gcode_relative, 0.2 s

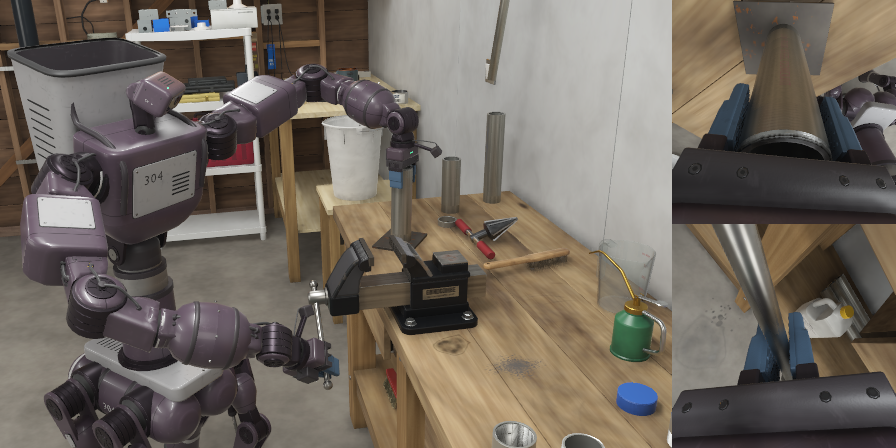R 705 -44 807, 24 74 -63, 83 19 53, 13. L 533 564 1042, 0 0 -100, 0 -100 0, 60. Camera 1455 -1027 1613, -55 75 -36, 81 58 -3

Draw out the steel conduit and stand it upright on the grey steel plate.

T1 G91 G1 X-23.1 Y23.3 Z-24.0 A10.5 B9.9 C0.9 S0.0
T2 G91 G1 X0.1 Y-0.1 Z0.0 A0.0 B0.0 C0.0 S93.7
